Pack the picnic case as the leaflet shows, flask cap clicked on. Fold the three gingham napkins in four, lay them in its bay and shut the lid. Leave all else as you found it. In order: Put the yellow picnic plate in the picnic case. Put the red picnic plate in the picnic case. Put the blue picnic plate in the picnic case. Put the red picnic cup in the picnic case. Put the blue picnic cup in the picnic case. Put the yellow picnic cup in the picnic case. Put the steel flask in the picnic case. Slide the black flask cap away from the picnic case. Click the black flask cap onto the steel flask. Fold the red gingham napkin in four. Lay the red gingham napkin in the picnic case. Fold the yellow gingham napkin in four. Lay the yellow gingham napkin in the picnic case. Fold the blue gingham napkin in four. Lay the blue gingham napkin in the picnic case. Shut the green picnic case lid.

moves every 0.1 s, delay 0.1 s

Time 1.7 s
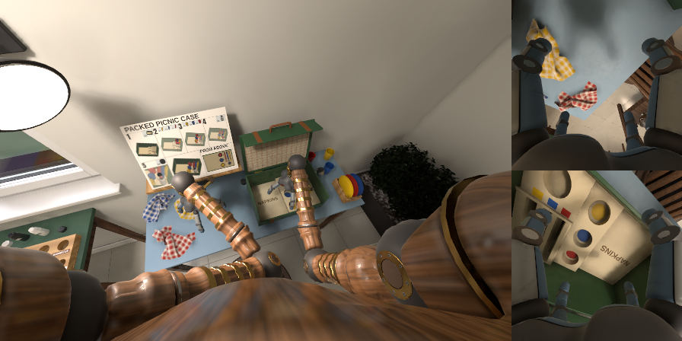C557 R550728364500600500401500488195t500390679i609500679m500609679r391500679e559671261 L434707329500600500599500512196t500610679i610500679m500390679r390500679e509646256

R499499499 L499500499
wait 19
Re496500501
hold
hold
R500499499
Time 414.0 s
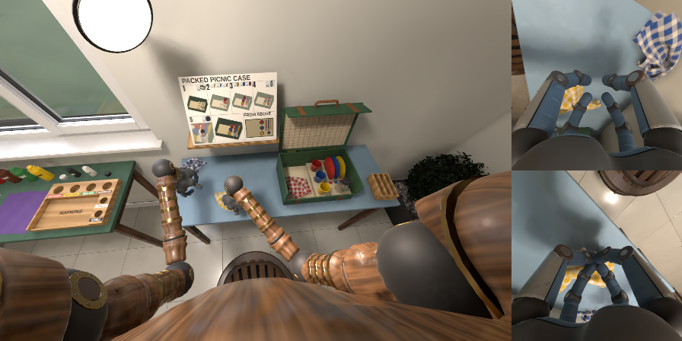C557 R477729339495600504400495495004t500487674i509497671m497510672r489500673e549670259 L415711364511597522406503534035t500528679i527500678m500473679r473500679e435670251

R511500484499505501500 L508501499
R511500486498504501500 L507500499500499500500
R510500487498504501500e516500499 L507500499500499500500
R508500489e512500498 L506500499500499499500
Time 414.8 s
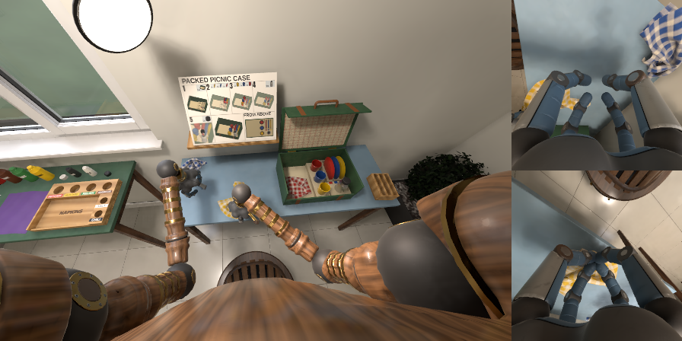C557 R484729329494600503400494507004t500487674i509497671m497510672r489500673e568671261 L420712364512597522405504531035t500528679i527500678m500473679r473500679e436670250

L501499499500499500500
hold
hold
hold
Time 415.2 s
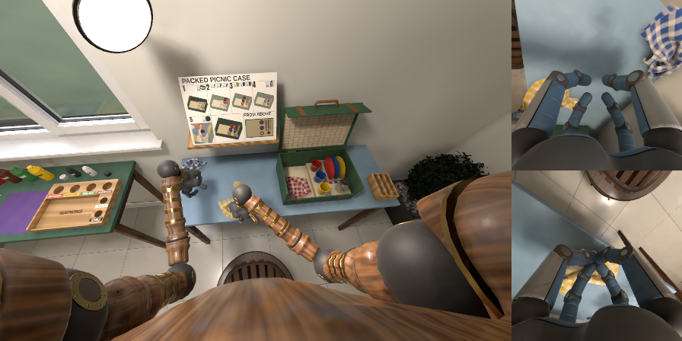C557 R484729328494600503400494507004t500487674i509497671m497510672r489500673e569671261 L421712364512597522405505530035t500528679i527500678m500473679r473500679e437670250

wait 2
L504500498499501500500
L508502497
L512505495498500501500
L515506493497501502500
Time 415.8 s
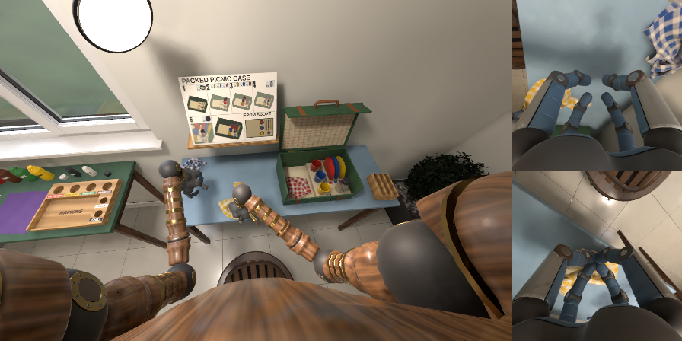C557 R484729328494600503400494507004t500487674i509497671m497510672r489500673e569671261 L423713363512597521405505531035t500528679i527500678m500473679r473500679e437671250

L520508492496501502500
L523509491496501501500
L525510491496501501500
L524510491495501502500
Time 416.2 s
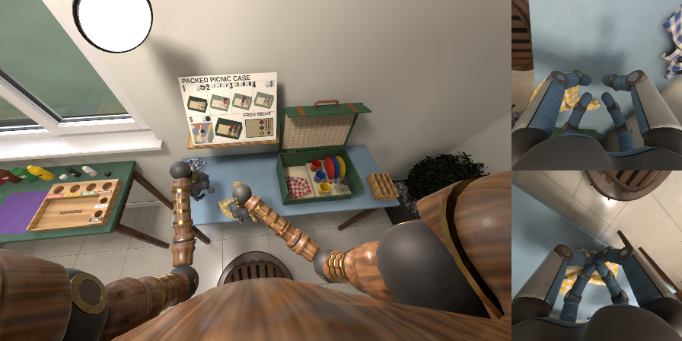C557 R484729328494600503400494507004t500487674i509497671m497510672r489500673e569671261 L430717360510598516405504532035t500528679i527500678m500473679r473500679e439671248

L524510490495502502500
L524510491496502501500
L524511491496501501500
L524510491495501501500
